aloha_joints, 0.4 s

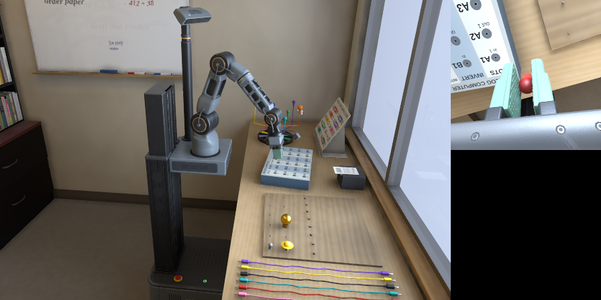R joints 18 12 125 0 33 -9, 432 -123 191, 18 -6 -98, -17 -99 3, 16. Torso joints 573. Base. Camera 371 -1690 896, -11 91 -40, 99 12 1
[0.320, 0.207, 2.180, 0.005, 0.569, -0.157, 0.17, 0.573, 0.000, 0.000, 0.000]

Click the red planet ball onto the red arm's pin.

[0.007, 0.089, 2.272, 0.060, 0.611, -0.207, 0.00, 0.573, 0.000, 0.000, 0.000]
